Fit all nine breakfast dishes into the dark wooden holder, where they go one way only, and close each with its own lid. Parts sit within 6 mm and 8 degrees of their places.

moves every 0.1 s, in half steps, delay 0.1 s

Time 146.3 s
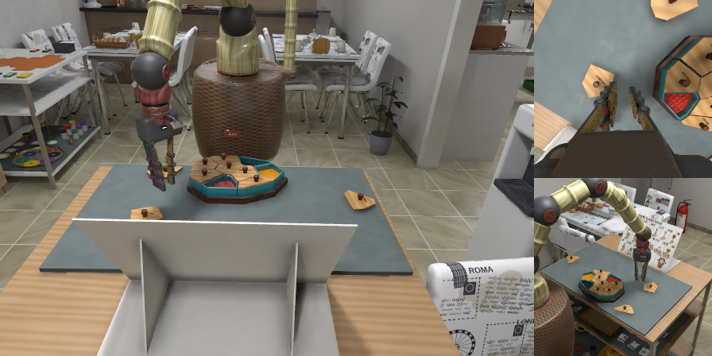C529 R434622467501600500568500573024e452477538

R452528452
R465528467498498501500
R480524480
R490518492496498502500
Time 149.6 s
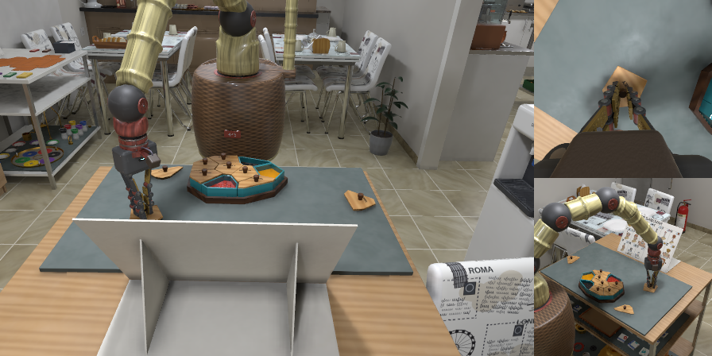C529 R422637455500600499566500575013e444494528

R535430524500498500500
R549426531
R566438540502496499500
R579456548502496499500
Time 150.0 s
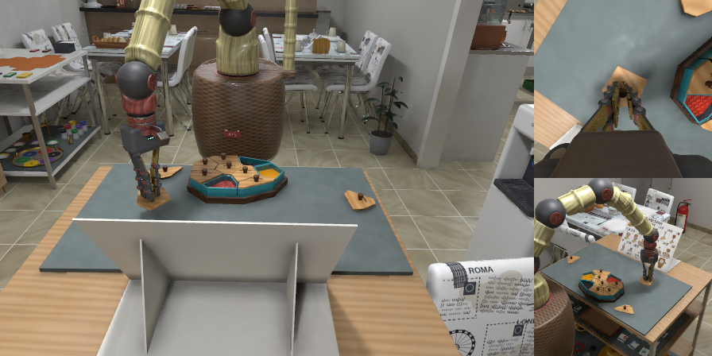C529 R429624459500600498565501576013e449482535

R587476555502496499500
R588488554502496499500
R589496556502496499500
R589496556502496499500
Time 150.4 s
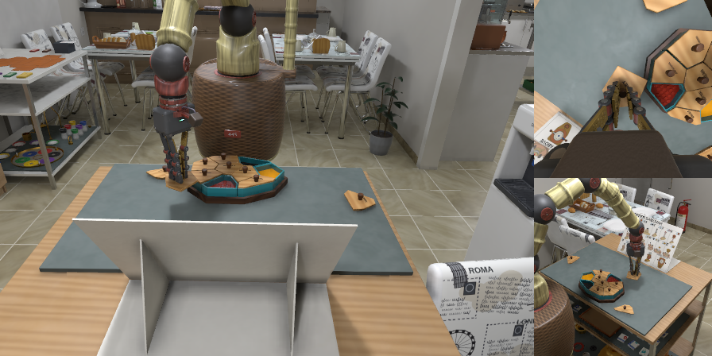C529 R444618468500600499563501577013e459472542

R588496559501496497500
R588496559499496498500
R587496557499496498500
R589496556502496499500
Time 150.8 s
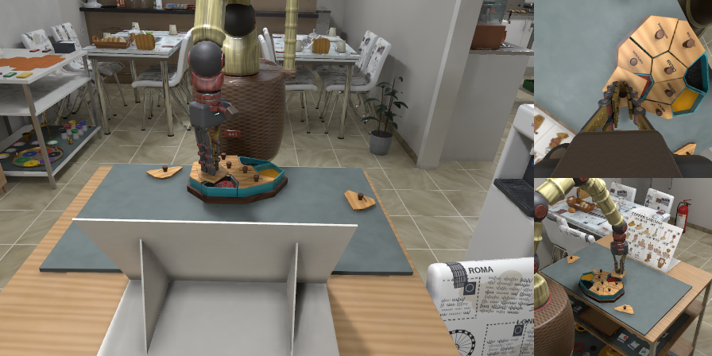C529 R463618480500600499561501579013e469466548

R587496555502496499500
R587498555501494497500
R584498554
R579496552501496497500
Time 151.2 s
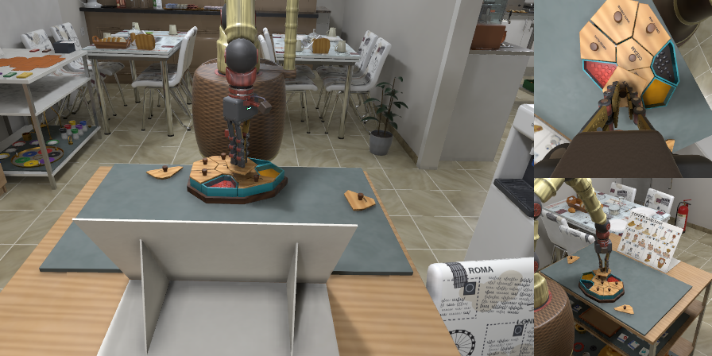C529 R485618493500600499558501581013e479463554

R566496545
R553498535500498500500
R538504527500498500500
R525510517
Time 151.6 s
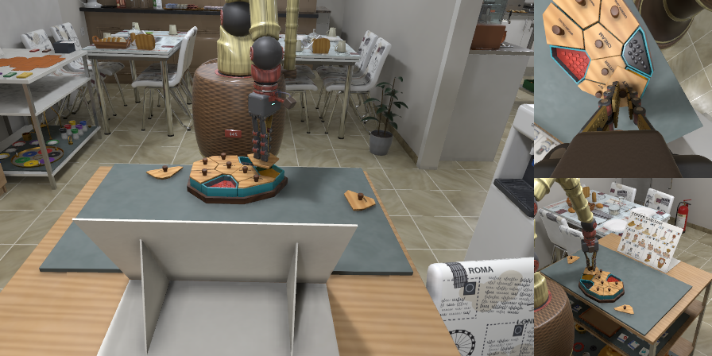C529 R499618503500600499556501583013e487461558

R513518509
R502526505501500497500
R497526503
R496518502
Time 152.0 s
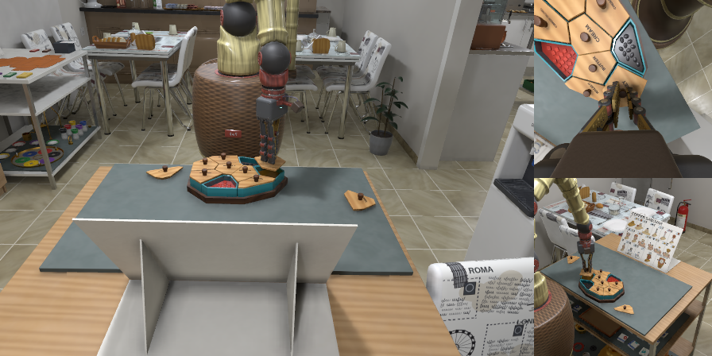C529 R503621505500600499556501583013e489463557

R498506501
R499500503
hold
hold
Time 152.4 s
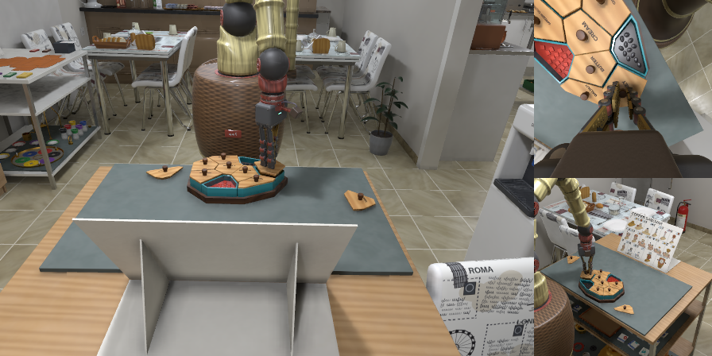C529 R503625505501600500556500583013e489465555

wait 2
R496496502
hold
R496496502
hold
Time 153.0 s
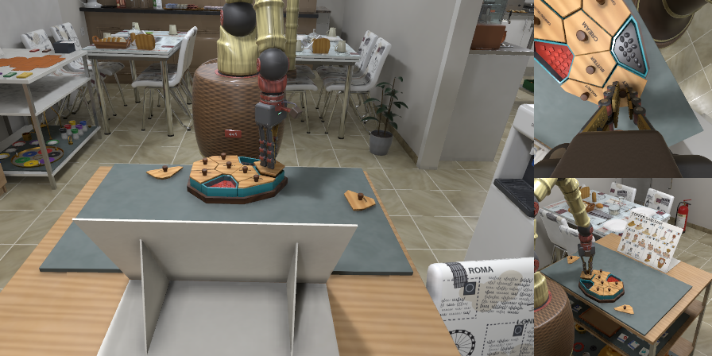C529 R503625505501600500556500583013e489465555

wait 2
R499500503500498500500
R497502503
R496504502498498501500
R498504501
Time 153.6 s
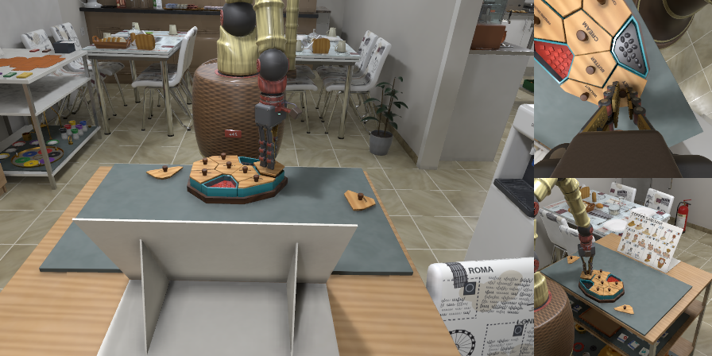C529 R503626505500600500555500584013e489465555

R499506503
R499506503
R499504503
R498502501
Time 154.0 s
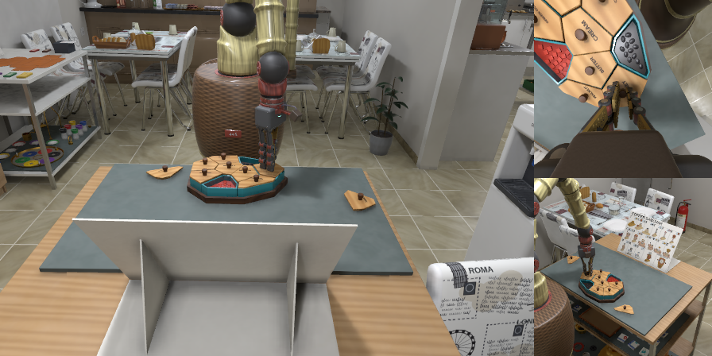C529 R503628505500600499555501584013e490466554

hold
hold
hold
R499498503500500500511
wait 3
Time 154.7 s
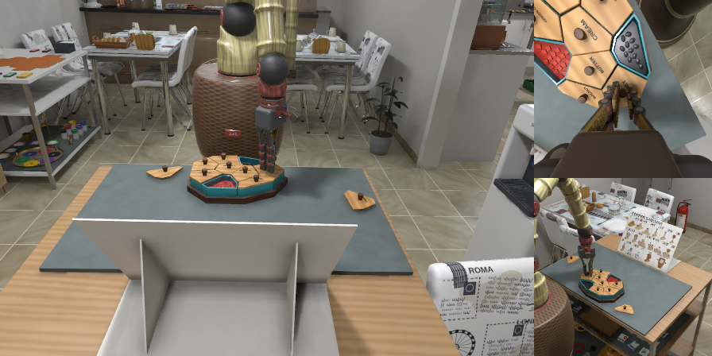C529 R503628505500600499555501584013e490467553

hold
hold
hold
hold
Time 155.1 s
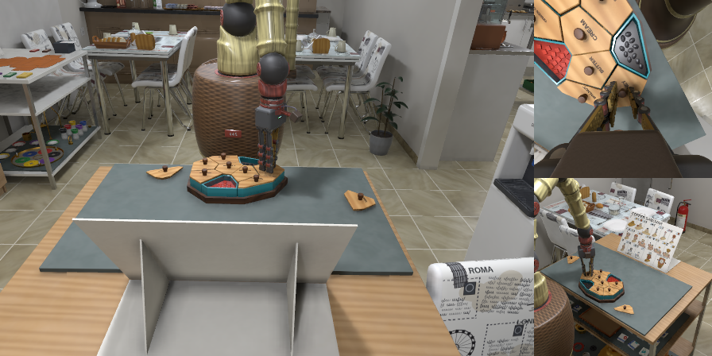C529 R503628505500600499555501584023e490467553

R496494502
R496488502
R498476501
R499466503
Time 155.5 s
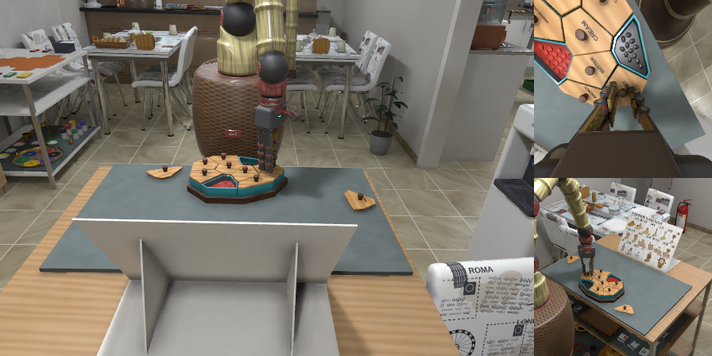C529 R503627505500600499555501584024e490466554

R503466501
R510472498
R523482492500498500500
R538492487
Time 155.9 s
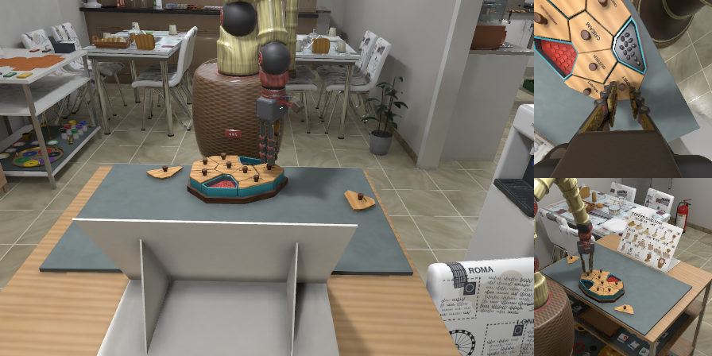C529 R504621504500600499555501584024e489463557

R557498481500496500500
R574498473500496500500
R589496468499494498500
R597496467499494498500
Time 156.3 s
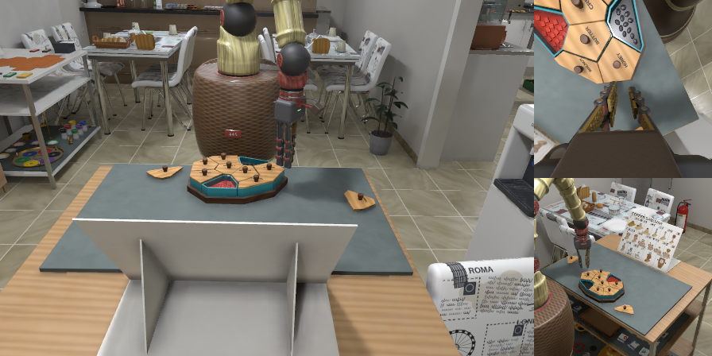C529 R518621499500600499552501585024e496465556

R602496465499494498500
R604498464499494498500
R604500464
R603502462499496498500
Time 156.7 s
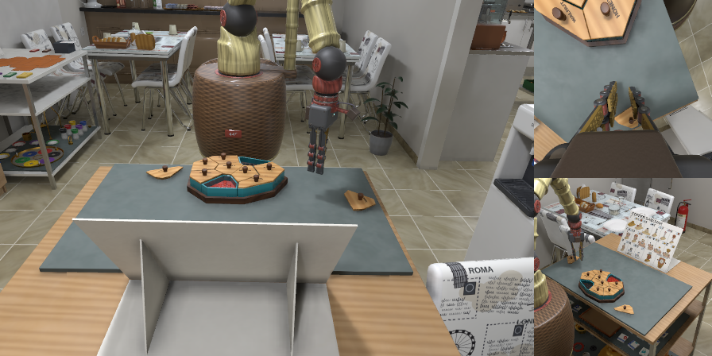C529 R540621491500600499548501588024e507470552

R596508465499494498500
R587516469499494498500
R573524476
R555528482498498496500
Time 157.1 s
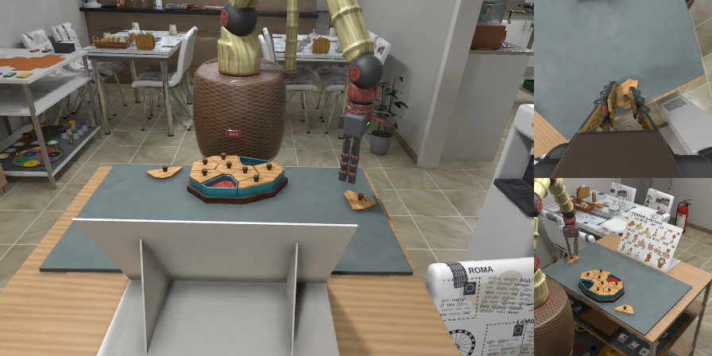C529 R561624484499600499545501589024e518479548

R536528488498498496500
R519522494
R506516499
R499510503
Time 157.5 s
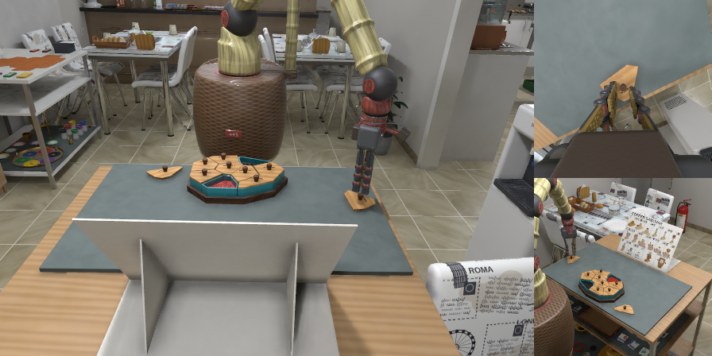C529 R568630481501600499544501590024e524487545

R499504503
hold
hold
hold
R496502502
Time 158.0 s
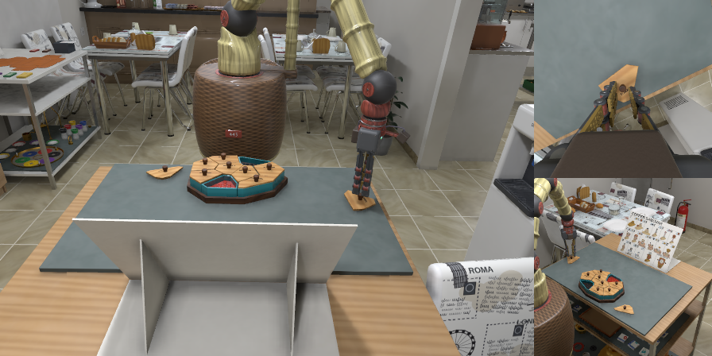C529 R568632482501600499544501590024e525488544

R495508502
R495518502
R497524503500498500476
R497522503
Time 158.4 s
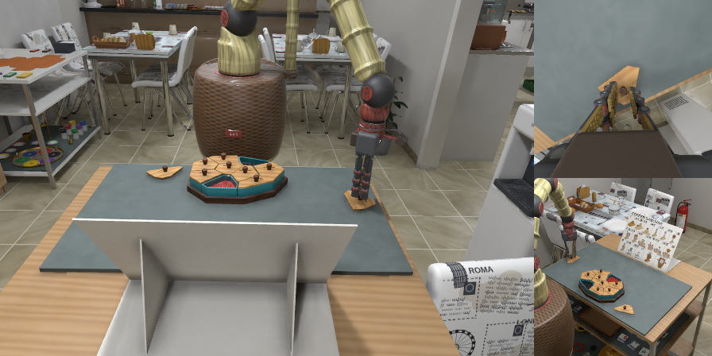C529 R568635481501600499544501590024e525490544

R499514503500500500500
hold
hold
hold
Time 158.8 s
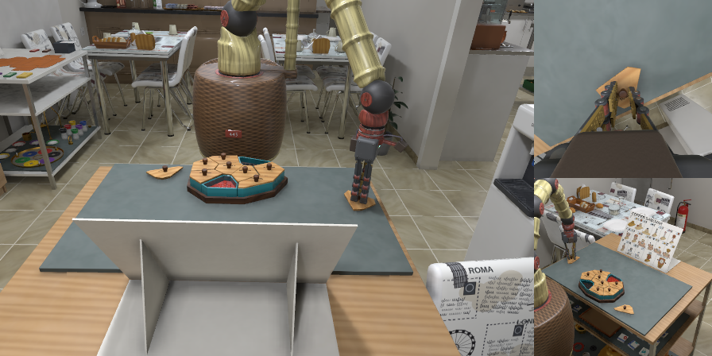C529 R568638482501600499544500590018e526493542

hold
hold
hold
hold
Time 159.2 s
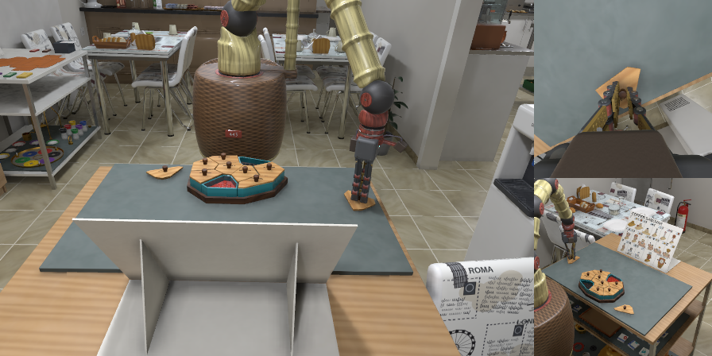C529 R568638482501600499544500590013e526493542

R497488503
R495478502
R487458501500494500500
R475442503500490500500
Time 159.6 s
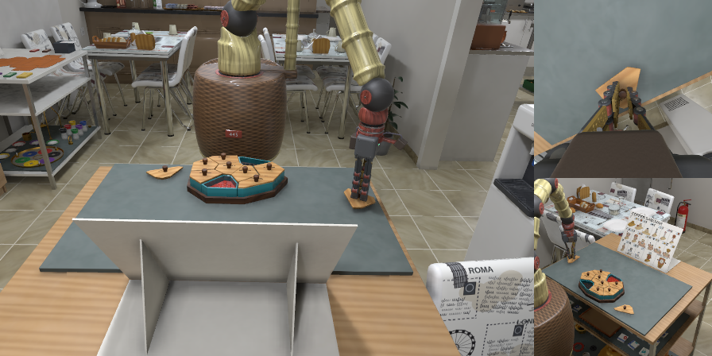C529 R567636482501600499544500590013e525491543

R456430505500482500500
R439428506500476500500
R419438506503468501500
R405454508503462501500
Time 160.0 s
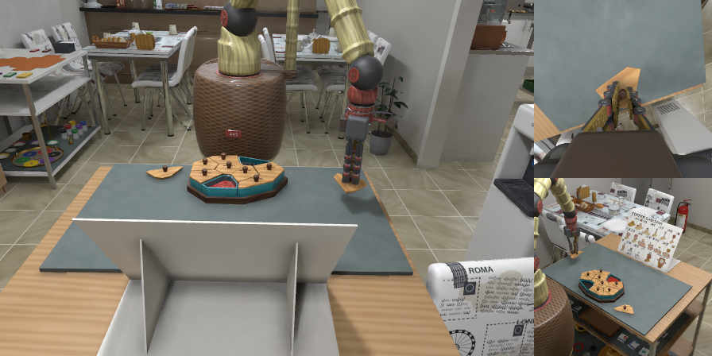C529 R557622482502600498530501595013e518480547

R396476508501456502500
R391488508501454502500
R390494508501454502500
R390496508501454502500
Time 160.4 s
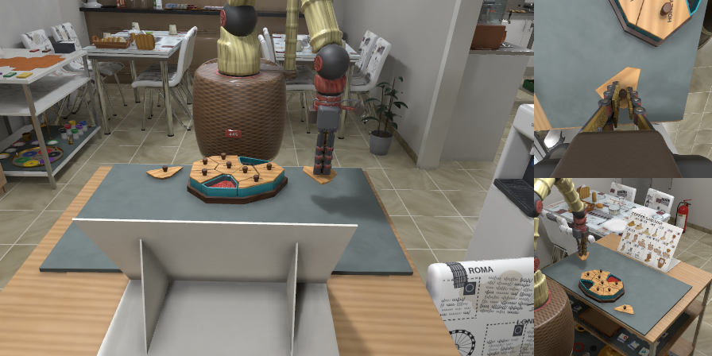C529 R535618483501600500499500600013e506472549

R388496509501454502500
R389496507498454501500
R390496508498454501500
R390498510501454502500
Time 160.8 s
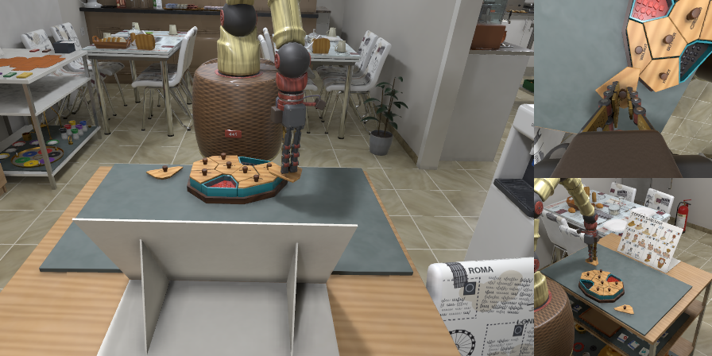C529 R512618484501600500466501594013e494468549

R390496508501454502500
R389498507501454502500
R393496507499456503500
R400496508499458503500
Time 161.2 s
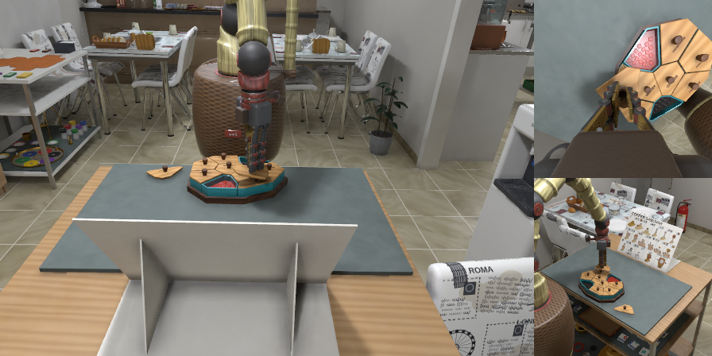C529 R489618485501600500437501577013e482466550

R416496508498464501500
R430498505500470500500
R449504503501478502500
R466510502499486503500
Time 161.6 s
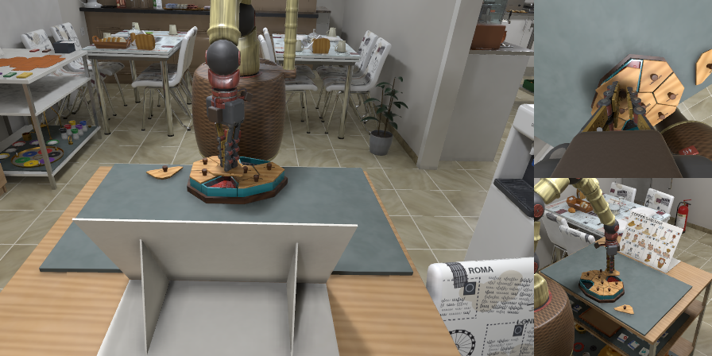C529 R473618486501600500421501561013e472465550

R483520501
R495526502500498500500
R499526503
R498518501
